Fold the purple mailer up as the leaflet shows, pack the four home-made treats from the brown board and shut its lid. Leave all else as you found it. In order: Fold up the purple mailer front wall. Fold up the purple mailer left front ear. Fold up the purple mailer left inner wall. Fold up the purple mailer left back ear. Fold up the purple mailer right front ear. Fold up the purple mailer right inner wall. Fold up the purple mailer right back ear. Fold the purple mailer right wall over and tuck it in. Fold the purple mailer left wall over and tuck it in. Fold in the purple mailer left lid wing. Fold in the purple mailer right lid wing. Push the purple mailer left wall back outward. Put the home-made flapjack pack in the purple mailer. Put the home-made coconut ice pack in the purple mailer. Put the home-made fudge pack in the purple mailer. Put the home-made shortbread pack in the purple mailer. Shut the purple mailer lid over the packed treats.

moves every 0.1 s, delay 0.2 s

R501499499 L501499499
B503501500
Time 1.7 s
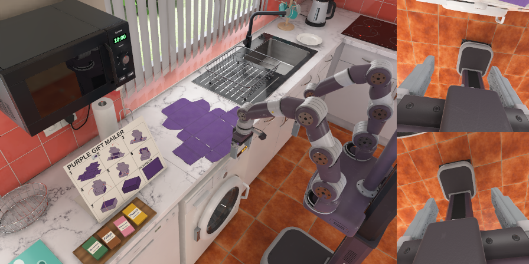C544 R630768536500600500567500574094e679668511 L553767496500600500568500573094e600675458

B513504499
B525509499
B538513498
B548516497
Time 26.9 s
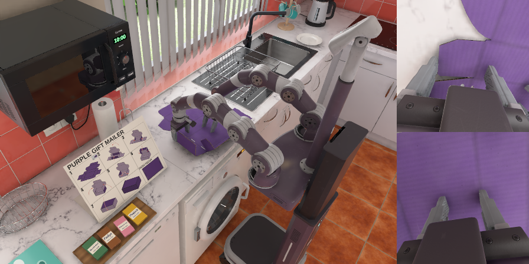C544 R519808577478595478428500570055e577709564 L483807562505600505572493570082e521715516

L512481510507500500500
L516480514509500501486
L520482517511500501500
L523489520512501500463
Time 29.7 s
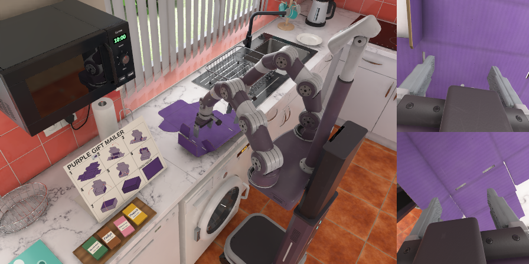C544 R554789581481598495463498593080e600681557 L513805567493599511572498569094e539697518

R549511495501514496500 L505512498
R532523500500515497500 L503507499
R511533507499515498500 L502507499
R495531516498513498500
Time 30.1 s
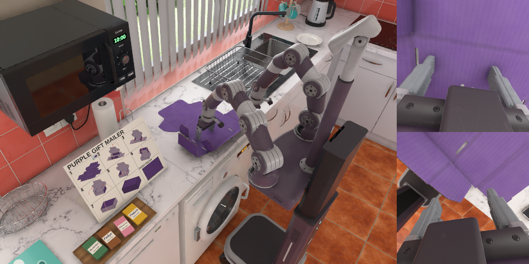C544 R574793580484599500481497598080e609676556 L515810567492599508572500569094e541700521

R486520522499510499500
R482511525499510500500
R482506525499512500500
R484503522499514500500
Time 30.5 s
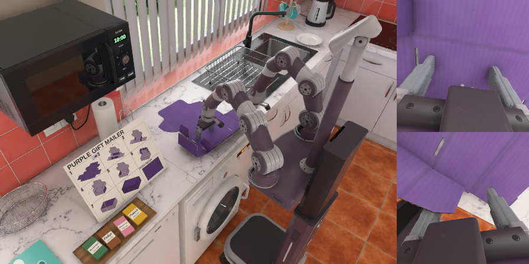C544 R572804587485599500498500600081e603685564 L515810567493599508572500569094e541701521

R485501518498517501500
R483500512498518501500
R481500505498519501500
R479500496498519500500
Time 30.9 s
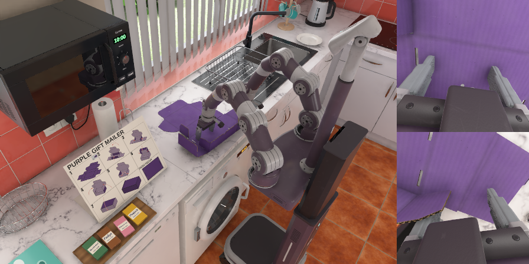C544 R564805595485599499520504598081e599689569 L515810567493599508572500569094e541701521

R479500489498518500500
R482500482498518501500
R486501477497518501500
R491501474497518500500
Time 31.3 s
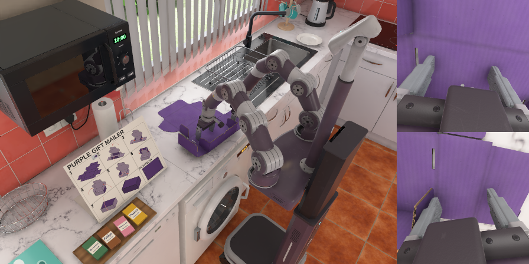C544 R556805593486599500545506589080e594691568 L515810567493599508572500569094e541701521

R494500473497518500500
R499500471498514500500
R502500471499510500500
R503500480499505500500
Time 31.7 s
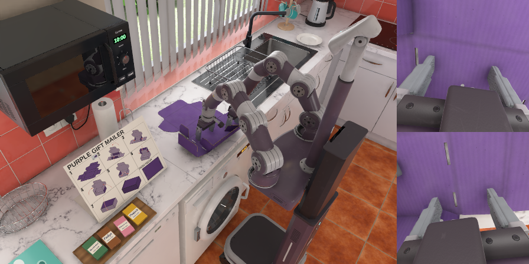C544 R553806582485599500567510574080e591690562 L515810567493599508572500569094e541701521

hold
hold
hold
hold
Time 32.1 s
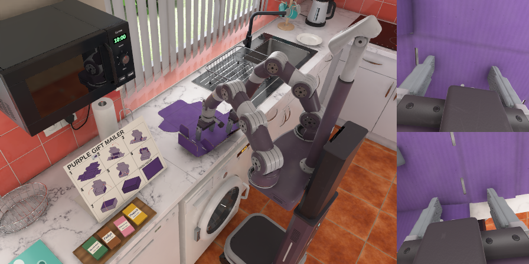C544 R554806575485599501571510569080e590688558 L515810567493599508572500569094e541701521

hold
R486494516499500499500
R474490532498500497500
R473490544498500496500
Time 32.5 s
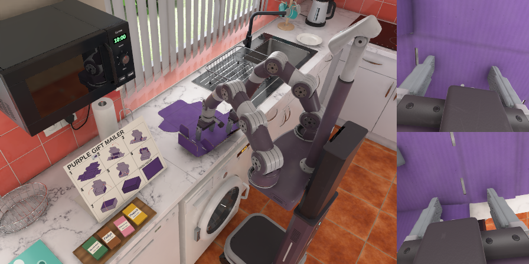C544 R554806576486599500571510570080e590688558 L515810567493599508572500569094e541701521

R483494546
R506497544500500499500
R528499538500500500500
R541500534500500500500
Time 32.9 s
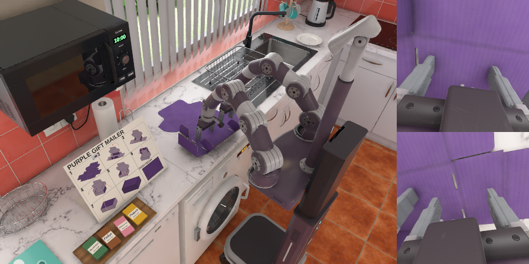C544 R544803593490599498571509569080e587694565 L515810567493599508572500569094e541701521

R544503530500500499500
R541506526499500497500
R535509520498500496500
R521511511
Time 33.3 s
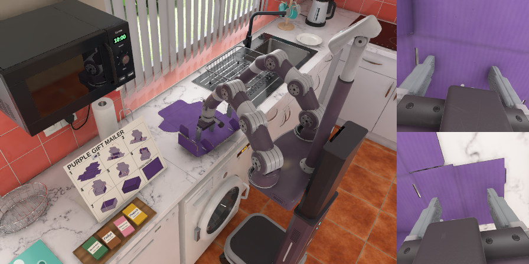C544 R559803608491600497572509569080e595694575 L515810567493599508572500569094e541701521

R508512503
R501511499
R500509499500500499500
hold
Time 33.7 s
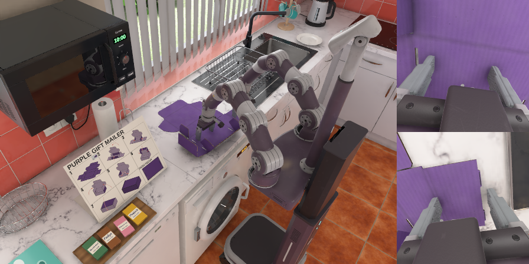C544 R566808612494600495572508569080e598697580 L515810567493599508572500569094e541701521

R500504499
hold
hold
R498502495499499501500 L501507499
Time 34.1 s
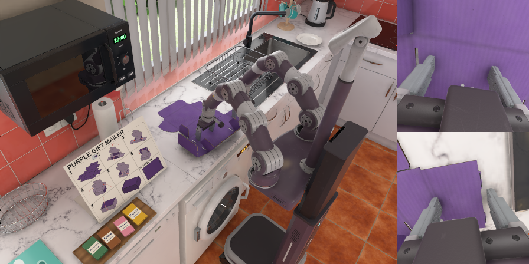C544 R566809612495600496572506569080e597699580 L515810567493599508572500569094e541701521

R496501492499497501500 L500507500
R495501491 L499507500
R494500492
hold
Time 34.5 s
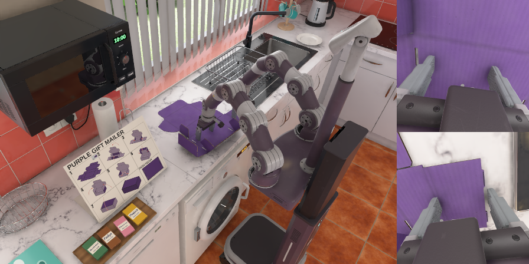C544 R566809611496600496570506571081e597698580 L515810567493599507572500569094e540701521

R497499497
R497496497
R496492496
R496488496
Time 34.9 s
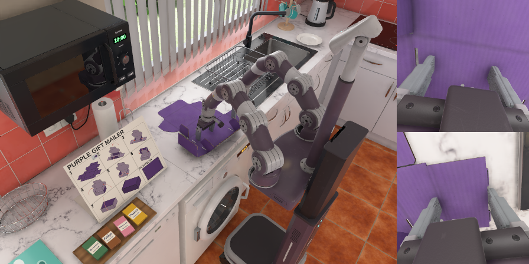C544 R565809610495600496570506571082e596698579 L515810567493600507572500569093e540701521

R495487496
R495491496
R496496496
hold
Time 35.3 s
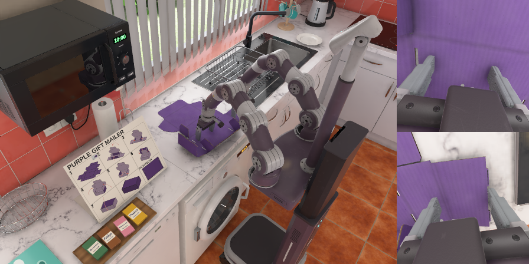C544 R565805609496600496570506571082e597696577 L515810567493600507572500569094e540701521

hold
R493489494501500503500
R488478490503501505500
R484474486504501509500
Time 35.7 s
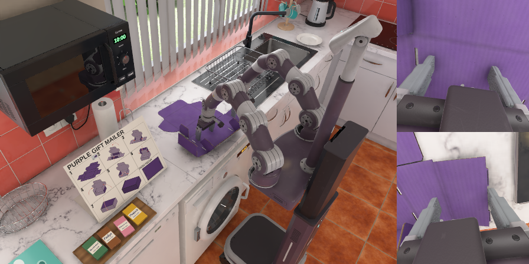C544 R565804609496600496570506571083e597695577 L515810567493600507572500569094e540701521

R483476484502501513500
R482479482499501516500
R483480484496502517500
R482485483493502517500
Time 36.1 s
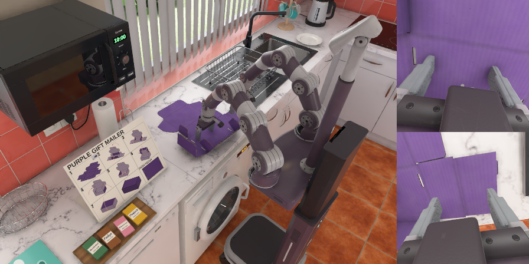C544 R559794604482598500570513571080e600687570 L515810567493599507572500569094e540701521

R480490482490501515500
R479497481489500513500
R479505481490499510500
R481513483492499506500
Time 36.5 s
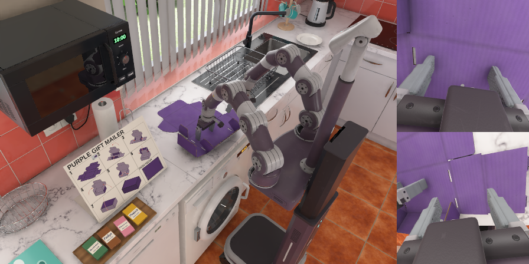C544 R552789596462592490566535567080e604683568 L515810567493599507572500569094e540701521

R484519485494499503500
R486523487496499501500
R489524489497499500500
R494516494
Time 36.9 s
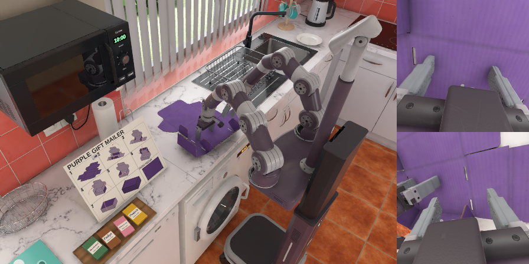C544 R545795589456588480562546563080e600689570 L515810567493599507572500569094e540701521

hold
hold
hold
hold
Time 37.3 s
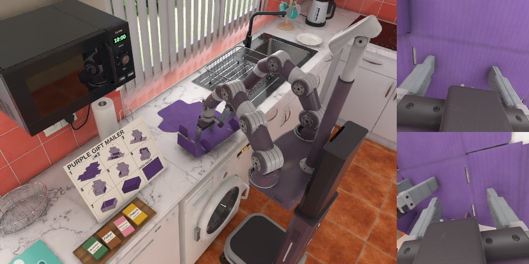C544 R543800587456587478562547563080e596694572 L515810567493599507572500569094e540701521

R510500509503499494500
R521500520506498487500
R527500526508498483500
R528501528508498483500
